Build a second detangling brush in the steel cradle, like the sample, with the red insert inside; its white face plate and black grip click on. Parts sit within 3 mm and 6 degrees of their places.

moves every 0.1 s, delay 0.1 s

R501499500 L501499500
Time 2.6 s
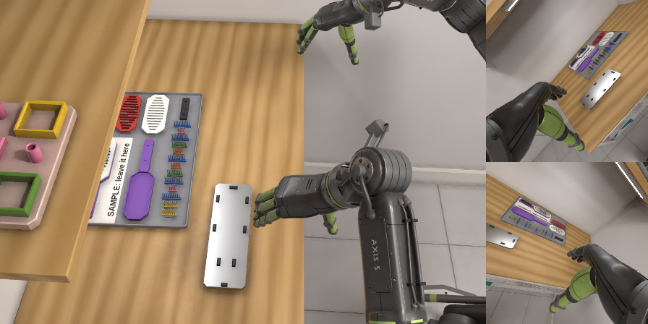C552 R543696474501600500406501534096t515488623i521606624m504606625r487607622l472604602e623686501 L521696371501600500594499466096t515512623i521394624m504394625r487393622l472396602e553681295

R501496500 L501496500
R501489499e499491500 L501489499e500491500
R501481499e500482500 L501481499e500482500
R501476499e500478500 L501477500e500478500
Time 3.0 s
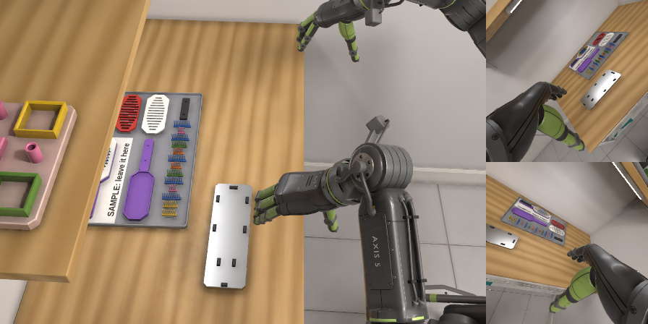C552 R543693474501600500406501534096t515488623i521606624m504606625r487607622l472604602e622685501 L521692371501600500594499466096t515512623i521394624m504394625r487393622l472396602e553680295

R501478500e500479500 L501478500e500479501
R501483500e501482501 L501482500e500482499
R501491500 L501491499e500490499
hold
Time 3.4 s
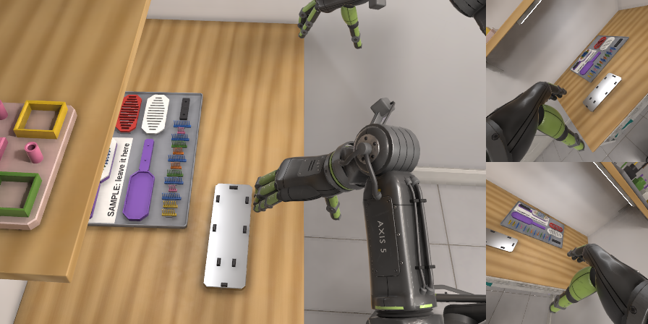C552 R543684474501600500406500534096t515488623i521606624m504606625r487607622l472604602e623675501 L521684371501600500594499466096t515512623i521394624m504394625r487393622l472396602e553670295

hold
L502498500
hold
hold
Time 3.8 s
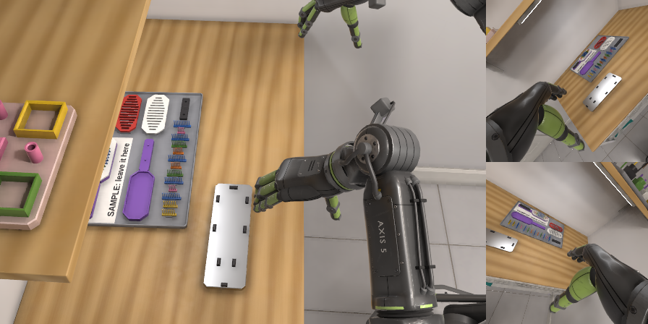C552 R543685474501600500406501534096t515488623i521606624m504606625r487607622l472604602e623675501 L521684371501600500594499466096t515512623i521394624m504394625r487393622l472396602e554670295

B500498503
B501494510
B502489519
B503483528
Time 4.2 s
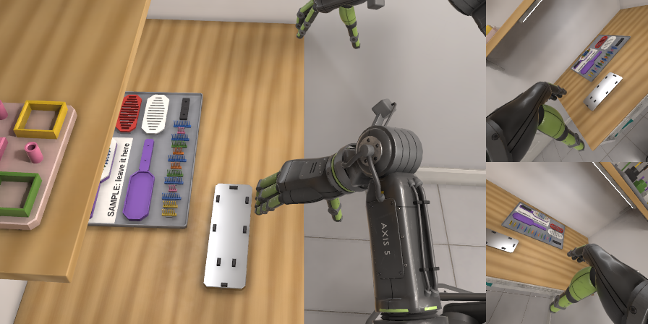C552 R542684473501600500405501532096t515488623i521606624m504606625r487607622l472604602e621675502 L522684369501600500595499468096t515512623i521394624m504394625r487393622l472396602e555670295

B503478536
B504474544
B505470551
B507467558
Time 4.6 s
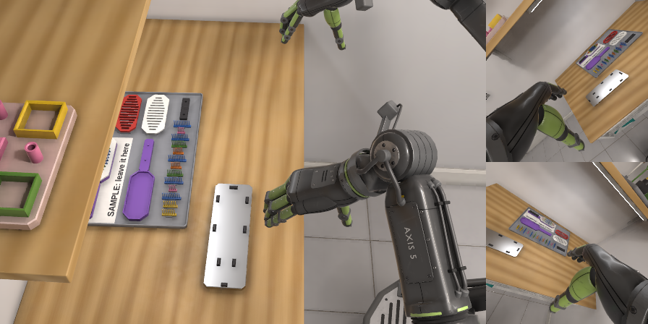C552 R533685470501600500402501521096t515488623i521606624m504606625r487607622l472604602e610675508 L526684365501600500598499479096t515512623i521394624m504394625r487393622l472396602e566670294

R501499501 B507464563
B508460568
B509457572
B509456576
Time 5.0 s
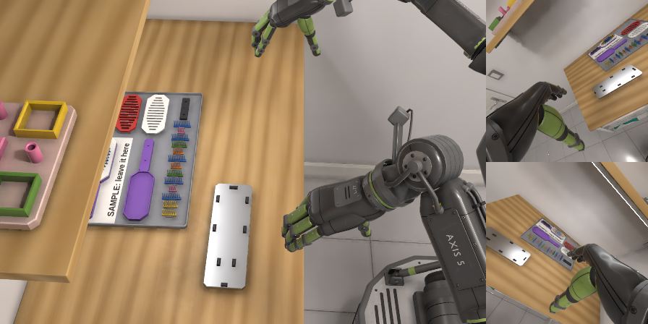C552 R519684462501600500400501501096t515488623i521606624m504606625r487607622l472604602e588675514 L533684358501600500600499499096t515512623i521394624m504394625r487393622l472396602e586670296

B509454579
B510453580
B510453581
B510454579
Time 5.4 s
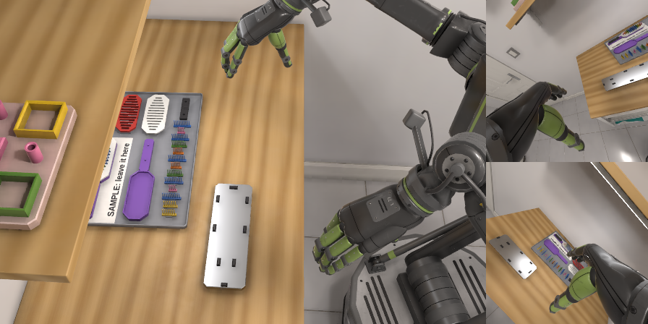C552 R505684450501600500403501476096t515488623i521606624m504606625r487607622l472604602e559675516 L543684352501600500597499524096t515512623i521394624m504394625r487393622l472396602e609670304

B510454579
B509455577
B508457574
B508459570
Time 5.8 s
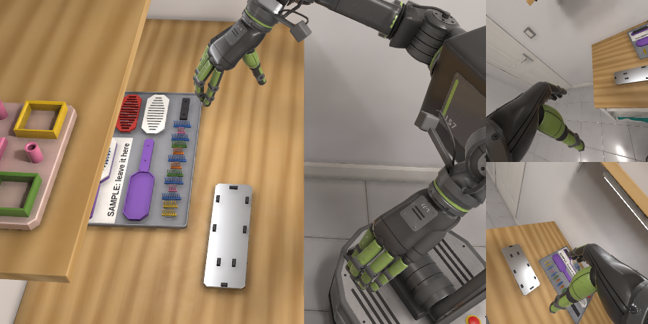C552 R493685434501600501411501454096t515488623i521606624m504606625r487607622l472604602e530675511 L554684348501600500589499546096t515512623i521394624m504394625r487393622l472396602e630670318

B508462564
B507466558
B505470552
B504474546
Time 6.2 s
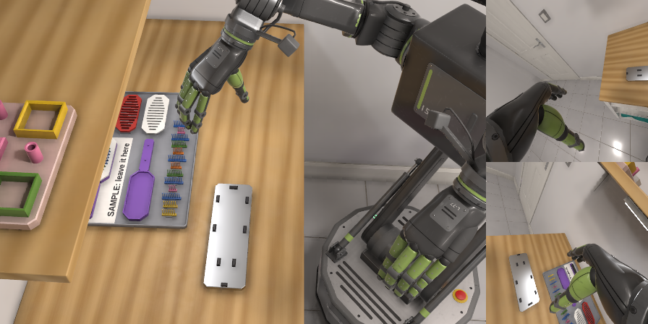C552 R487685420501600501422501438096t515488623i521606624m504606625r487607622l472604602e508675502 L564684347501600500578499562096t515512623i521394624m504394625r487393622l472396602e644670333

B504478538
B503482530
B502487521
B501492513
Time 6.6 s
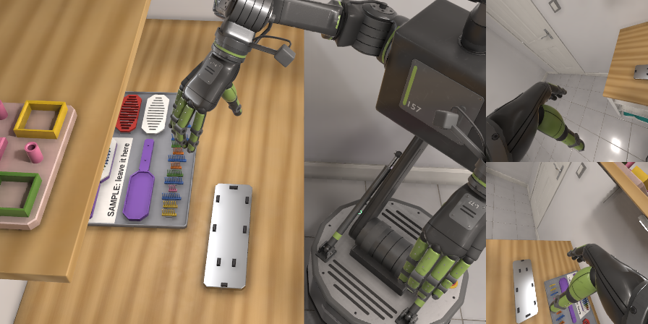C552 R486685411500600501429501429096t515488623i521606624m504606625r487607622l472604602e496675495 L569684347501600500571499570096t515512623i521394624m504394625r487393622l472396602e652670343

hold
hold
B500500500
hold
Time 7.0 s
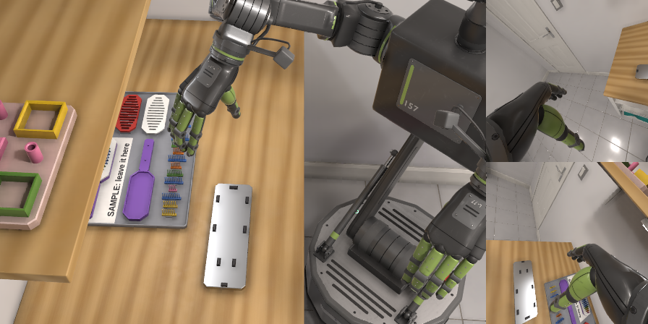C552 R486684410500600501430501428096t515488623i521606624m504606625r487607622l472604602e493675493 L570684347501600500570499571096t515512623i521394624m504394625r487393622l472396602e653670345

R501500500499500499500
R503501498497501497500
R507502495495501494500
R511502493493501492500e500500503
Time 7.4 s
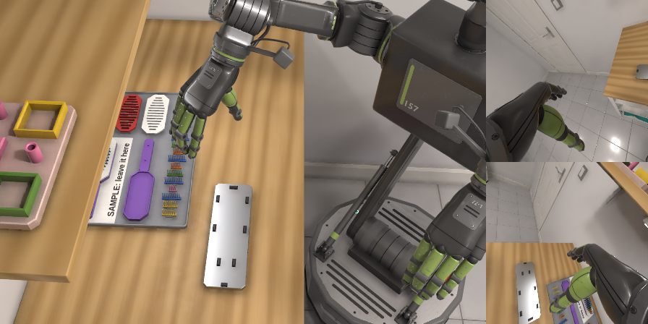C552 R487685409504600498430501429096t515488623i521606624m504606625r487607622l472604602e493675493 L570684347501600500570499572096t515512623i521394624m504394625r487393622l472396602e653670345

R513502491492502490500e500500505
R516502490491503487500e499503504
R519503489489504483500e498506505
R521501488488505480500e499505507
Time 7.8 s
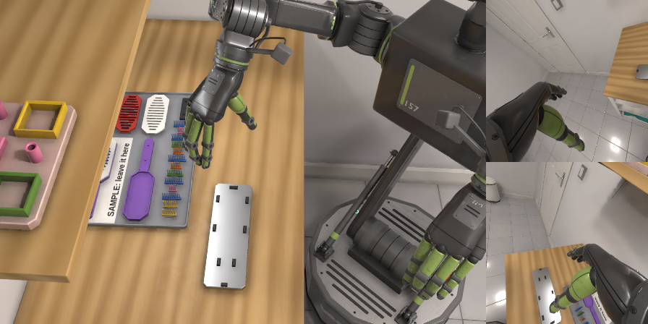C552 R494686404521597485428505431096t515488623i521606624m504606625r487607622l472604602e493676495 L570684347501600500570499572096t515512623i521394624m504394625r487393622l472396602e653670345

R523499487487506477500e499506507
R525496487487507474500e499506508
R527494488487508470500e498508507
R527491489488509466500e498510509
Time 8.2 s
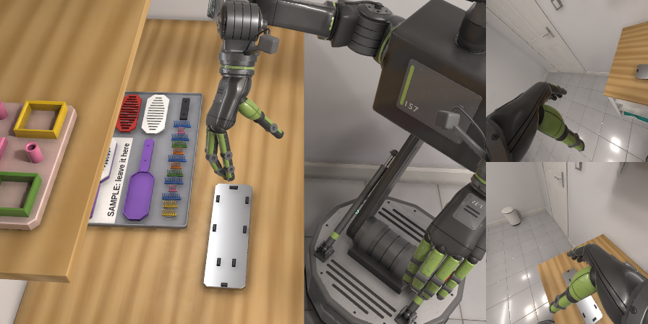C552 R505685397552578465426521436096t515488623i521606624m504606625r487607622l472604602e492678498 L570684347501600501570499572096t515512623i521394624m504394625r487393622l472396602e653670345

R526487490489510463500e499508510
R523483492490511459500e500506511
R520479494491512455500e500508512
R514476496493513451500e500509513
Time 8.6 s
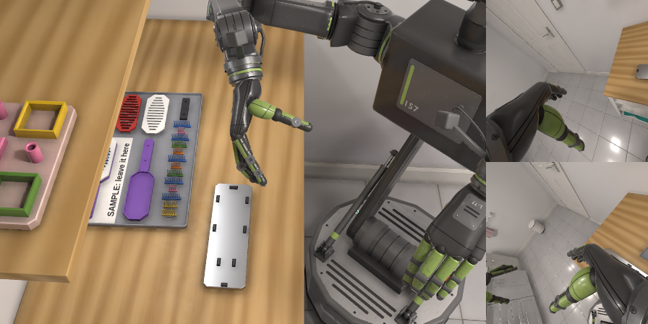C552 R517677392578531445438554442096t515488623i521606624m504606625r487607622l472604602e492682503 L570684347501600501570499572096t515512623i521394624m504394625r487393622l472396602e653670345

R507474497495513447500e500510512
R500473499497513444500e500511512
R492476501499512442500e501509513
R483479502500512440500e502507515
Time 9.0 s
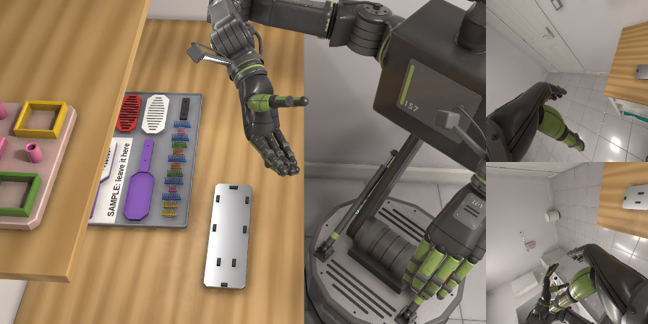C552 R518664390563466430487584448096t515488623i521606624m504606625r487607622l472604602e492686508 L570684347501600501570499572096t515512623i521394624m504394625r487393622l472396602e653670345

R475485503502511437500
R469491505502510435500
R464499507502510434500
R460509509502510433500
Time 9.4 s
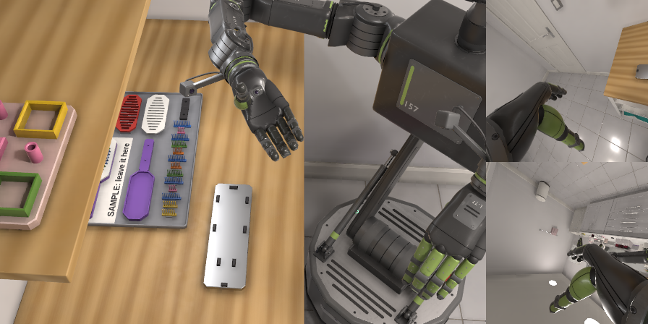C552 R503658391498439421556565448096t515488623i521606624m504606625r487607622l472604602e493689514 L570684347501600501570499572096t515512623i521394624m504394625r487393622l472396602e653670345

R458517512501511433500
R459526514500511434500
R462535516499511434500
R466542518498513435500e505505513
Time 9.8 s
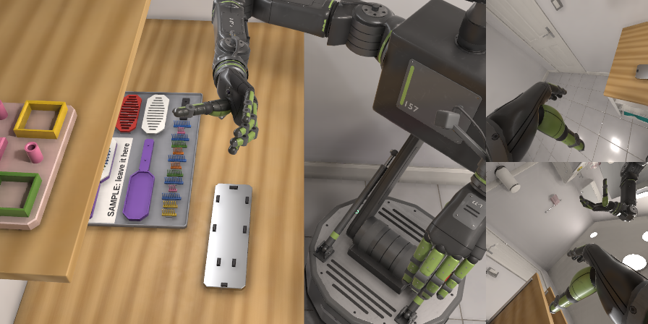C552 R482669396437479425577491437096t515488623i521606624m504606625r487607622l472604602e494692521 L570684347501600500570499572096t515512623i521394624m504394625r487393622l472396602e653670345

R471548521497515437500e505505513
R477550523496517439500e506505513
R483554526496519442500e505505512
R489554528496522446500e505504512
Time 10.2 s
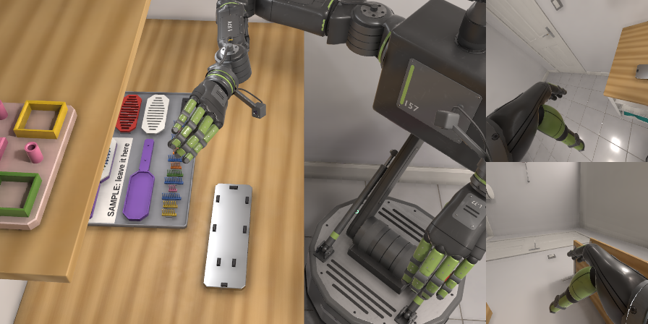C552 R469693406432545442522437426096t515488623i521606624m504606625r487607622l472604602e496695527 L570684347501600501570499572096t515512623i521394624m504394625r487393622l472396602e653670345

R495556531496524448500e504503511
R499554532497526452500e504501510
R503551534500527458500e504501508
R506547534503527465500e502501505
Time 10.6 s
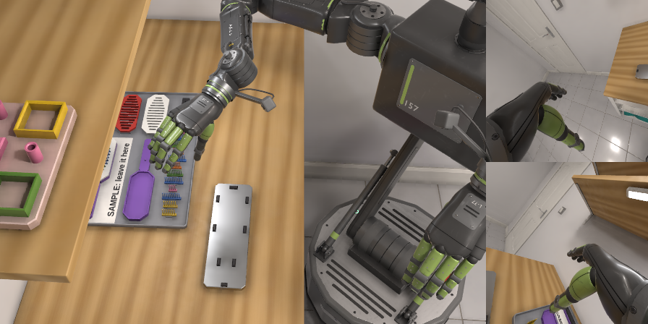C552 R468720420465585460446447435096t515488623i521606624m504606625r487607622l472604602e499697533 L570684347501600501570499572096t515512623i521394624m504394625r487393622l472396602e653670345

R506541532505525473500e501501502
R506533529507523480500e499500499
R506527527509520485500
R505522524510516489500
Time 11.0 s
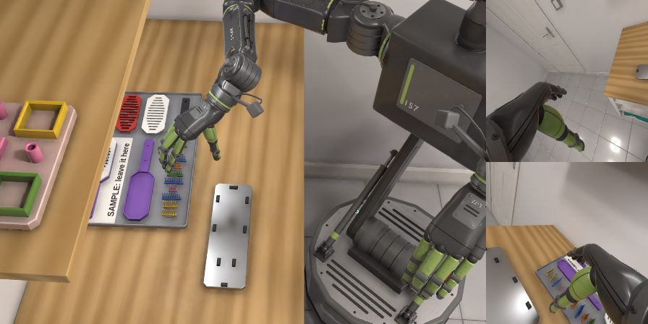C552 R471738435489597476411480460096t515488623i521606624m504606625r487607622l472604602e500697534 L570684347501600500570499572096t515512623i521394624m504394625r487393622l472396602e653670345

R505518522509514492500
R505513520509512494500
R504510517508510496500
R503507514507509497500
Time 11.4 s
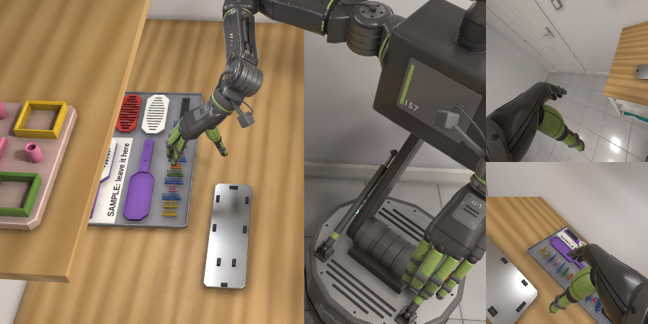C552 R473746445497600491403495478096t515488623i521606624m504606625r487607622l472604602e499698533 L570684347501600500570499572096t515512623i521394624m504394625r487393622l472396602e653670345

R504505512506507498500
R503503509504505498500
R502502506503503499500
R502500503
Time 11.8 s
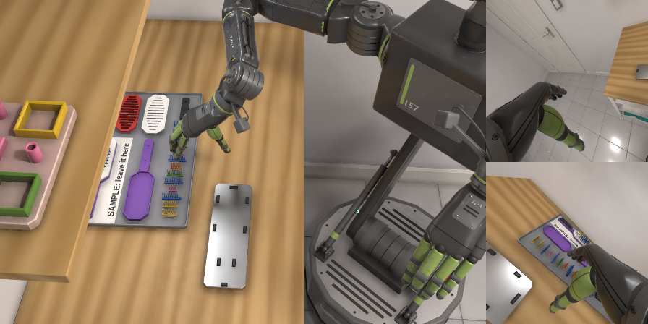C552 R474749450500600499401500488096t515488623i521606624m504606625r487607622l472604602e499698532 L570684347501600500570499572096t515512623i521394624m504394625r487393622l472396602e653670345

hold
R501499501
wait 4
R501498500
R502497500
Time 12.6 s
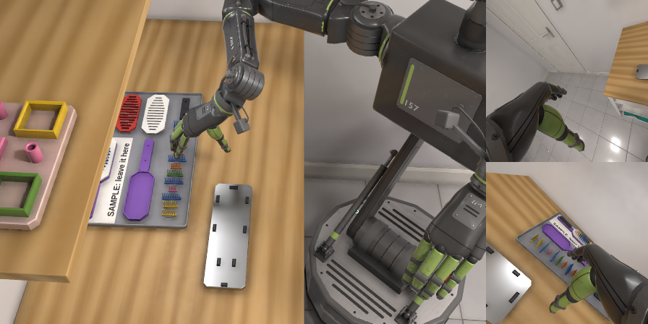C552 R474749451500600500401500488096t515488623i521606624m504606625r487607622l472604602e499698532 L570684347501600500570499572096t515512623i521394624m504394625r487393622l472396602e653670345

hold
hold
hold
Rm500497500
Ri498500500m500480498r500487501l500497502
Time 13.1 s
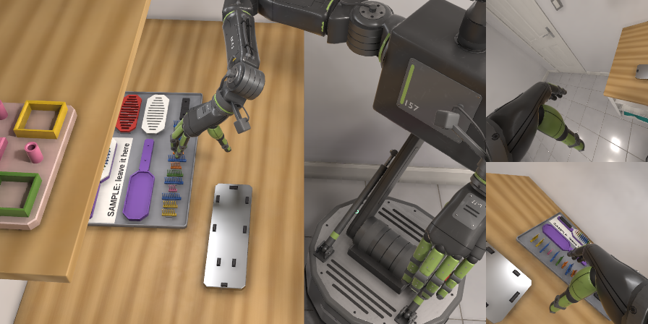C552 R474748451500600500401500488096t515488623i521606624m504606625r487607622l472604602e499698532 L570684347501600500570499572096t515512623i521394624m504394625r487393622l472396602e653670345

Ri496500500m500453483r500460494l502476507
Ri495500500m502445459r502440468l506444494
Rm503462455r503451451l507440465
Ri498500500m502486469r503477455l504464454
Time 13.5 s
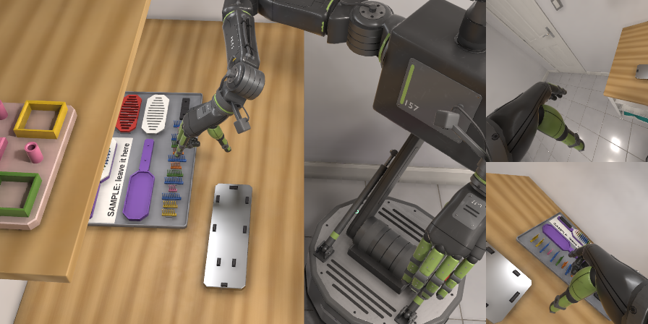C552 R474748451500600500401500488075t515488623i517605624m505550596r488551602l476559604e499698532 L570684347501600500570499572096t515512623i521394624m504394625r487393622l472396602e653670345

Rl501493468
Rm500500496r500500492l500501487
Rt500502501i500498501r500500497l501501495
R498494500t500512501i500489501
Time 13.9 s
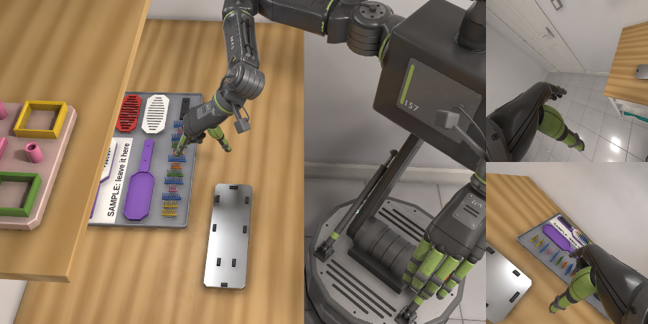C552 R474748451500600500401500488072t515488623i515605624m506544575r490540568l478539562e499698532 L570684347501600500570499572096t515512623i521394624m504394625r487393622l472396602e653670345

R494488499500501500500i500488501
R481488497500502500500t500513501i500487500
R466493494500504500500i500495500e494496489
R455498492500505500500t500505499i500495500e492496483
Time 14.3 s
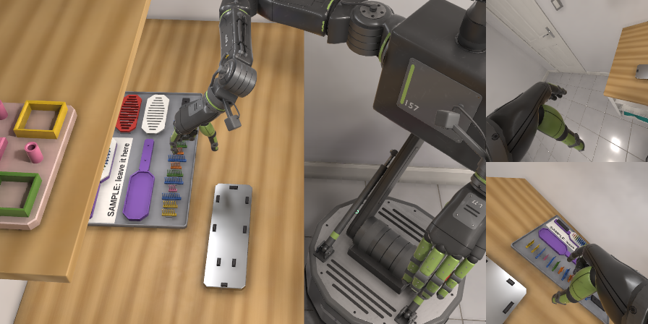C552 R468745450500600500400500490050t515502625i515590625m506544574r490540566l479539560e498697531 L570684347501600500570499572096t515512623i521394624m504394625r487393622l472396602e653670345

R448499491500506500500t500504500i500490500m500500499r500501499l500500499e490499478
R447500491500506500500t500498500i500498500m500499500r500501500e490501475
R450502492500506501500t500501500e491501473
R461508494500505501500
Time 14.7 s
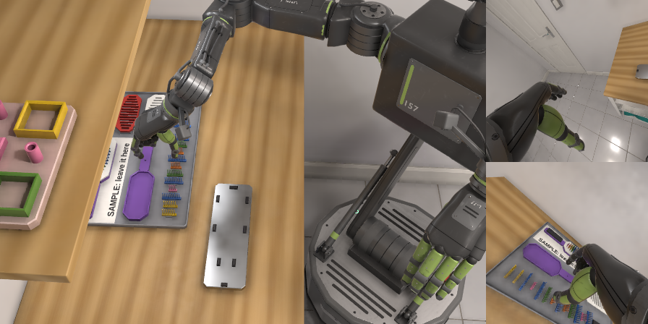C552 R445745445501600500400501499044t515505625i515584625m506543574r490541566l479539559e494696521 L570684347501600501570499572096t515512623i521394624m504394625r487393622l472396602e653670345

R475518496500503501500
R487520498m500501500
R496515500
R500508500
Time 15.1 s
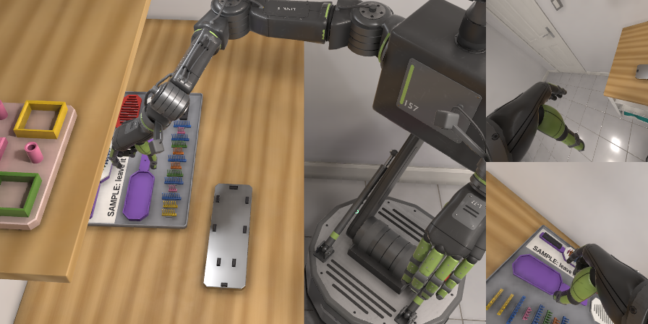C552 R435753443501600500400501503044t515506625i515587625m506543574r490541566l479539559e492699514 L570684347501600500570499572096t515512623i521394624m504394625r487393622l472396602e653670345

hold
hold
hold
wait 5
R503508502
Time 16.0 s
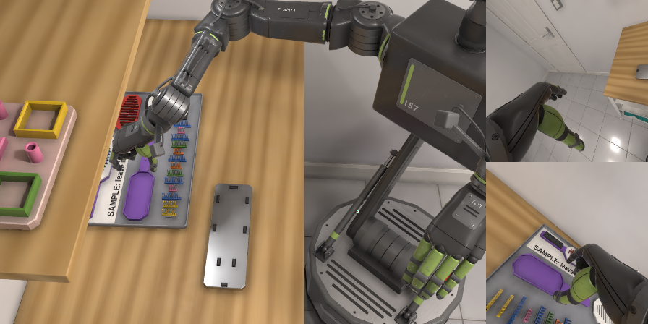C552 R435754443500600500400500503044t515506625i515587625m506544574r490541566l479539559e492699513 L570684347501600500570499572096t515512623i521394624m504394625r487393622l472396602e653670345

R504518503500501500500
R504523503
R504524502
R503519502
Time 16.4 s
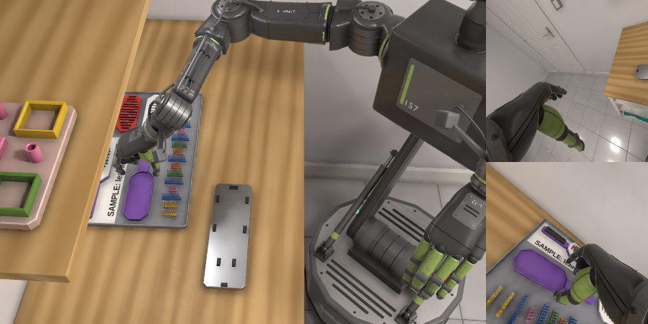C552 R436761444501600500400501504044t515506625i515587625m506544574r490541566l479539559e492702514 L570684347501600500570499572096t515512623i521394624m504394625r487393622l472396602e653670345

R502512501
R501505500
hold
hold
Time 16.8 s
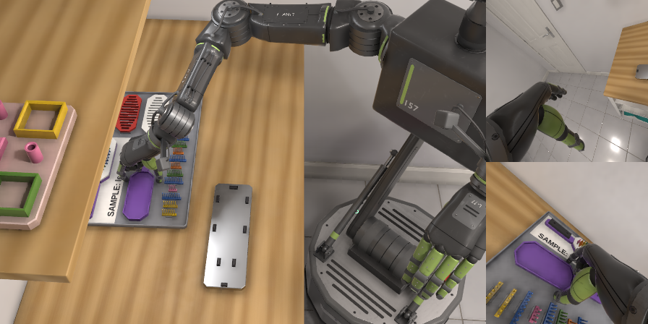C552 R437768444501600500400501504044t515506625i515587625m506544574r490541566l479539559e492704514 L570684347501600500570499572096t515512623i521394624m504394625r487393622l472396602e653670345

Rt500503500i500495500
hold
Ri500495500
Rt500503500i500495500
Ri500495500
